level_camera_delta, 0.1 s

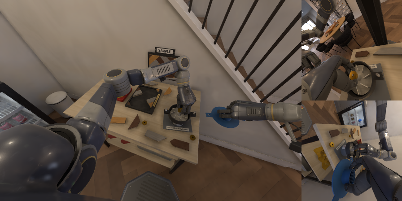R 368 400 278, 7 82 57, -99 0 13, 45, tips 15 15 124, 23 75 125, 6 75 126, -10 43 56, -22 42 51. L 164 440 339, 1 100 -1, -31 1 95, 22, tips 14 -27 124, 23 -64 125, 6 -64 125, -10 -42 56, -22 -42 51. Base. Head 20 47. Camera 557, 0 73 68, 100 0 0

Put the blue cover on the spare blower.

R500500500500500500485t501523496i500489498m501489497r500500500l501499501 L499500500501512501485t502485496i499505498m500507498r500500501l501501500 E499500
